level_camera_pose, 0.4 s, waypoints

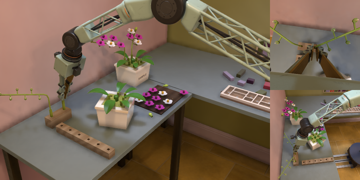R -351 791 1371, -29 94 19, 59 2 81, 8. Camera 921, 0 49 87, 100 -1 0
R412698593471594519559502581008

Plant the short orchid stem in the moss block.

R438669597464591518546500589000
